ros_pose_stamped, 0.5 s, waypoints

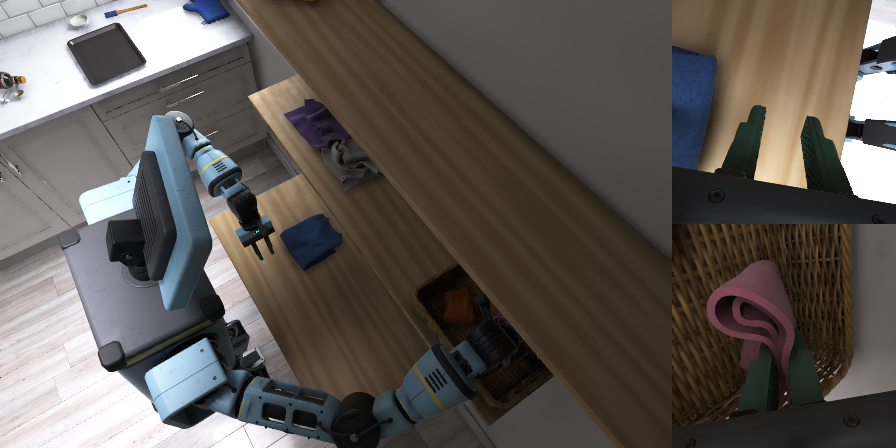R 650 -534 1253, 67 -6 -74, 75 3 66, 10. L 288 124 933, 0 -46 -89, -100 0 0, 31. Base. Camera 158 -553 2236, 26 43 -87, 85 -53 -1
right_pose: {position: {x: 0.6500, y: -0.5338, z: 1.2534}, orientation: {x: 0.656, y: 0.664, z: 0.228, w: 0.275}}
right_gripper: {position: 0.0097}
left_pose: {position: {x: 0.2880, y: 0.1240, z: 0.9329}, orientation: {x: 0.687, y: -0.687, z: 0.169, w: 0.167}}
left_gripper: {position: 0.0305}
base: {forward: 0.0000, left: 0.0000, turn_left: 0.000}

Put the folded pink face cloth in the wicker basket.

right_pose: {position: {x: 0.6230, y: -0.5339, z: 1.2290}, orientation: {x: 0.673, y: 0.684, z: 0.175, w: 0.219}}
right_gripper: {position: 0.0054}
left_pose: {position: {x: 0.2877, y: 0.1242, z: 0.9326}, orientation: {x: 0.687, y: -0.687, z: 0.169, w: 0.167}}
base: {forward: -0.0004, left: -0.0002, turn_left: 0.000}
